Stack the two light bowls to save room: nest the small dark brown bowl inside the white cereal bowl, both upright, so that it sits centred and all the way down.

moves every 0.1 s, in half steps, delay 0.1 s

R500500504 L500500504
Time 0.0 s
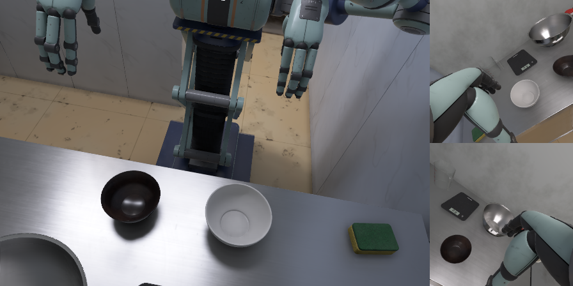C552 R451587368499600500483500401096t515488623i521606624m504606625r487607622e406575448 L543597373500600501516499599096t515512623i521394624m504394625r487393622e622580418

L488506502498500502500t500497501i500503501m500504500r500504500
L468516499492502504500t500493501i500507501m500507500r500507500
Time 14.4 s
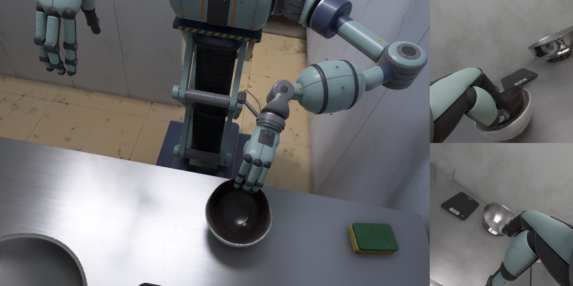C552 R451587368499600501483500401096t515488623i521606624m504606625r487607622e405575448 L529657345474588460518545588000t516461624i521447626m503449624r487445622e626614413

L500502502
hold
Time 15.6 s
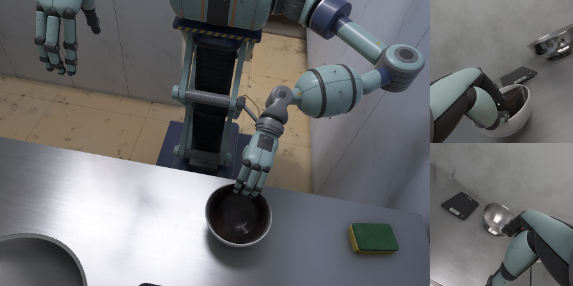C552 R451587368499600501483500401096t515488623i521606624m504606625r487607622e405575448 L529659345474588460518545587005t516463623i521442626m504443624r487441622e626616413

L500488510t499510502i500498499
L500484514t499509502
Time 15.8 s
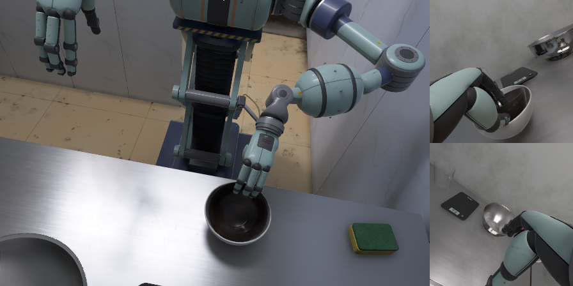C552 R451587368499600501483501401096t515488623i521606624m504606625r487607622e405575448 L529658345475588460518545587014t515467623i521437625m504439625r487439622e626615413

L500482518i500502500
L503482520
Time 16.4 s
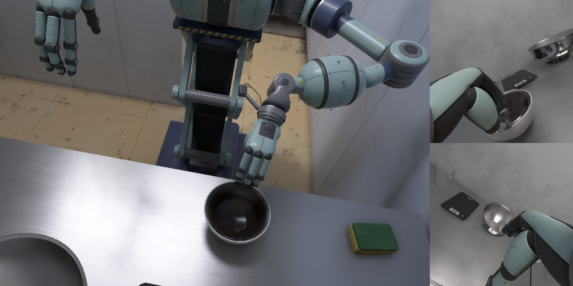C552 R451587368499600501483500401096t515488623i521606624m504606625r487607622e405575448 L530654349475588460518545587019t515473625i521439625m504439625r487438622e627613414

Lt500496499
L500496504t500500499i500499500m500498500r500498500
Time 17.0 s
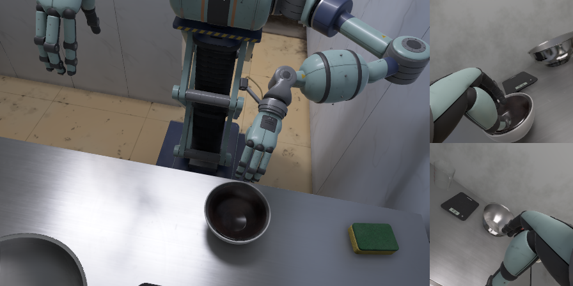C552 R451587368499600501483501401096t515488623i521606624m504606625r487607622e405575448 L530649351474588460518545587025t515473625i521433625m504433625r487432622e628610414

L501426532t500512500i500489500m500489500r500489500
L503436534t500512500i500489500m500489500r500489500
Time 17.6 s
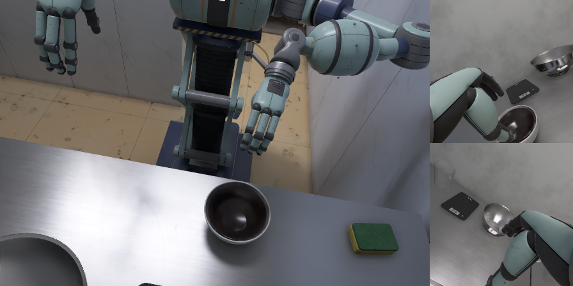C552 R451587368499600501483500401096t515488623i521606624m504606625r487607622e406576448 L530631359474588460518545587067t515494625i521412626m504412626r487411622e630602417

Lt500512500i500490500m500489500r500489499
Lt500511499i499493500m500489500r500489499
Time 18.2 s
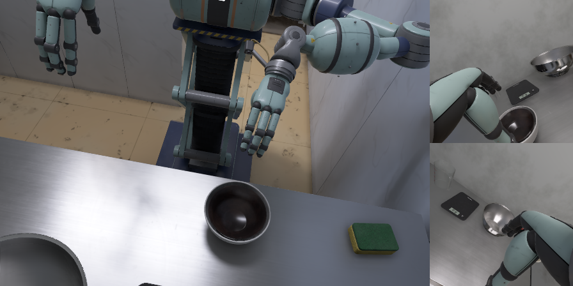C552 R451587368499600501483500401096t515488623i521606624m504606625r487607622e406576448 L530631359474588460518545587096t515511623i521395624m504395625r487393622e630601417

hold
hold
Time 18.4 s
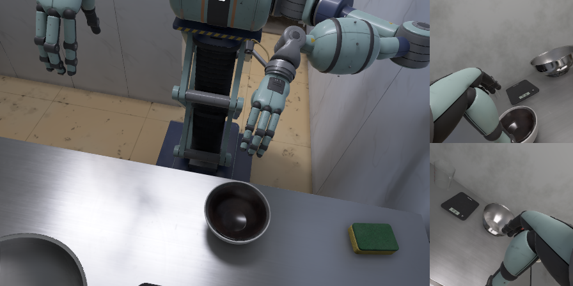C552 R451587368499600501483500401096t515488623i521606624m504606625r487607622e406576448 L530631359474588460518545587096t515512623i521394624m504393625r487393622e630601417

hold
hold
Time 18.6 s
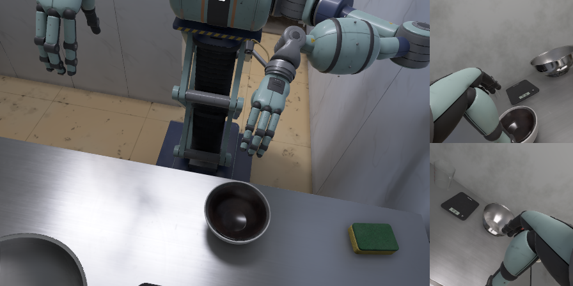C552 R451587368499600501483500401096t515488623i521606624m504606625r487607622e406576448 L530631359474588460518545587096t515512623i521394624m504393625r487393622e630601417

hold
hold
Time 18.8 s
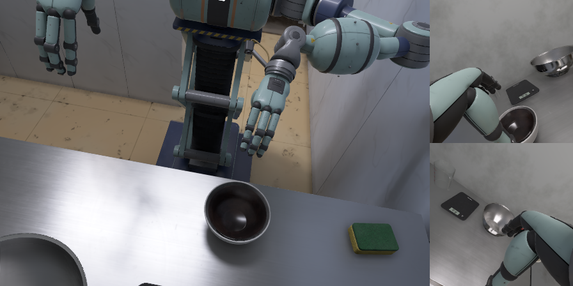C552 R451587368499600501483500401096t515488623i521606624m504606625r487607622e406576448 L530631359474588460518545587096t515512623i521394624m504393625r487393622e630601417

hold
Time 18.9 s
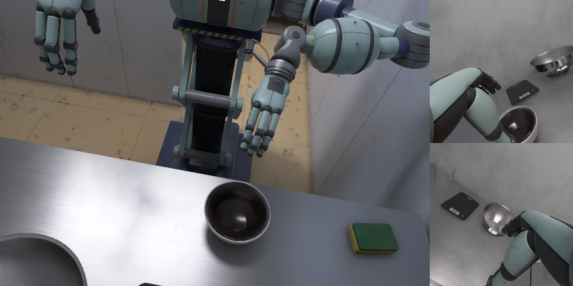C552 R451587368499600501483500401096t515488623i521606624m504606625r487607622e406576448 L530631359474588460518545587096t515512623i521394624m504393625r487393622e630601417

hold
hold
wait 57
done
